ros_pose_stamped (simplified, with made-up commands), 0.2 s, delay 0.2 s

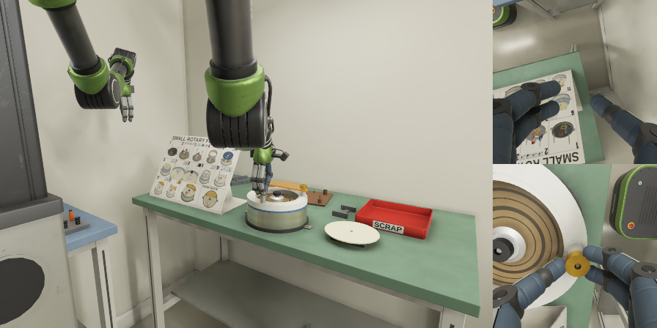R 589 40 135, -5 -1 -100, -99 -14 5, 16, tips 0 -16 145, 12 17 146, -12 16 146. L 531 684 353, 0 0 -100, 35 94 0, 30, tips 0 24 145, 12 -23 146, -12 -23 146. Base. Camera -185 -452 409, 79 57 -20, 58 -81 -1
right_pose: {position: {x: 0.5885, y: 0.0399, z: 0.1349}, orientation: {x: 0.754, y: -0.656, z: -0.015, w: 0.020}}
right_gripper: {position: 0.0157}
right_thumb: {thumb_x: 0.0000, thumb_y: -0.0164, thumb_z: 0.1448}
right_index: {index_x: 0.0115, index_y: 0.0166, index_z: 0.1464}
right_middle: {middle_x: -0.0115, middle_y: 0.0163, middle_z: 0.1460}
left_pose: {position: {x: 0.5314, y: 0.6844, z: 0.3527}, orientation: {x: 0.176, y: 0.984, z: -0.002, w: 0.001}}
left_gripper: {position: 0.0298}
left_thumb: {thumb_x: 0.0000, thumb_y: 0.0242, thumb_z: 0.1454}
left_index: {index_x: 0.0115, index_y: -0.0227, index_z: 0.1464}
left_middle: {middle_x: -0.0115, middle_y: -0.0227, middle_z: 0.1464}
base: {forward: 0.0000, left: 0.0000, turn_left: 0.000}

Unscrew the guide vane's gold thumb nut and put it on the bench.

right_pose: {position: {x: 0.5875, y: 0.0386, z: 0.1348}, orientation: {x: 0.523, y: -0.852, z: -0.022, w: 0.014}}
right_gripper: {position: 0.0286}
right_thumb: {thumb_x: 0.0000, thumb_y: -0.0242, thumb_z: 0.1449}
right_index: {index_x: 0.0115, index_y: 0.0234, index_z: 0.1465}
right_middle: {middle_x: -0.0115, middle_y: 0.0229, middle_z: 0.1460}
left_pose: {position: {x: 0.5311, y: 0.6845, z: 0.3528}, orientation: {x: 0.176, y: 0.984, z: -0.002, w: 0.002}}
left_thumb: {thumb_x: 0.0000, thumb_y: 0.0240, thumb_z: 0.1456}
left_index: {index_x: 0.0115, index_y: -0.0237, index_z: 0.1463}
left_middle: {middle_x: -0.0115, middle_y: -0.0237, middle_z: 0.1463}
base: {forward: 0.0000, left: -0.0001, turn_left: 0.000}
